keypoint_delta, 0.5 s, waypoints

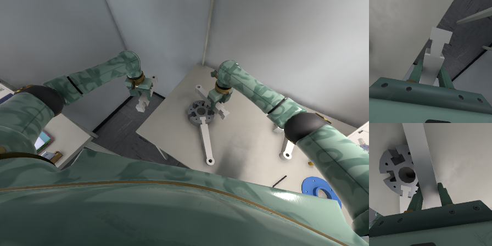R 163 523 374, 0 100 0, 83 0 56, 36. L -209 520 423, 0 100 0, -98 0 19, 36. Base. Camera 617, 0 89 46, 100 0 0

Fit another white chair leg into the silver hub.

R501499499529500520469500480 L500499498510499500491499504 B531574563
